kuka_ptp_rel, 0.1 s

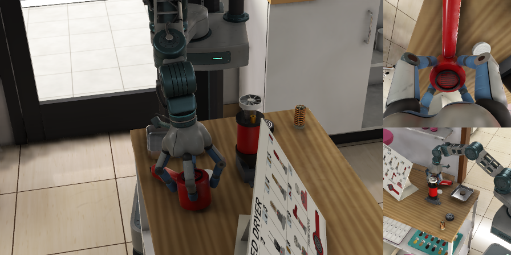R joints 17 -21 56 62 -10 56 -79, 749 23 55, 10 10 -99, -2 99 10, 70, tips 0 -44 157, 45 0 158, 0 46 157, -44 0 157. Torso joints 587. Base. Camera 1844 56 901, -84 -2 -53, -1 100 -3

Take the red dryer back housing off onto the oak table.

GRIP(76.2)
SET_thumb({thumb_x 0.0, thumb_y -2.2, thumb_z 0.0})
SET_index({index_x 2.7, index_y 0.0, index_z 0.1})
SET_middle({middle_x 0.0, middle_y 2.6, middle_z 0.0})
SET_ring({ring_x -2.6, ring_y 0.0, ring_z 0.0})
